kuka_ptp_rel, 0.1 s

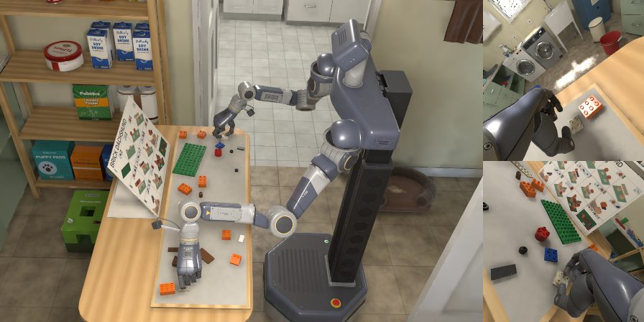R joints 76 42 -80 101 51 -69 -13, 478 -261 872, -1 0 -100, 90 44 0, 8, tips 18 31 106, 18 62 108, 7 44 63, -10 41 57, -22 41 52. L joints 38 61 -40 50 -2 -95 79, 575 520 918, 0 0 -100, 3 -100 1, 19, tips 17 -23 106, 17 -70 108, 6 -43 74, -10 -40 66, -22 -39 60. Torso joints 593. Base. Camera 439 1408 2253, -2 -74 -67, -100 -1 4

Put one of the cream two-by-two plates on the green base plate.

R: PTP_REL {A1 -0.88, A2 1.20, A3 0.91, A4 0.94, A5 0.31, A6 -0.97, A7 1.63}
R: GRIP(0.0)
L: PTP_REL {A1 0.04, A2 -0.03, A3 0.00, A4 0.09, A5 -0.01, A6 -0.03, A7 -0.01}
L: GRIP(18.8)
